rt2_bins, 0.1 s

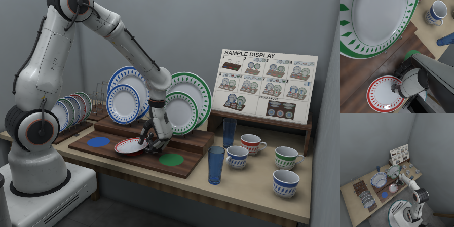R 496 -108 812, -11 64 -76, 12 -75 -65, 14, tips 21 49 177, 34 84 178, 9 85 178, -15 57 94, -31 56 85. Base. Camera -469 -672 1367, 85 40 -35, 43 -90 1

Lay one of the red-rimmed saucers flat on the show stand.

0 129 123 129 128 128 128 229 128 128 128 128 127 129 128 128 128 128 128 128 128 128 128 128 128 128
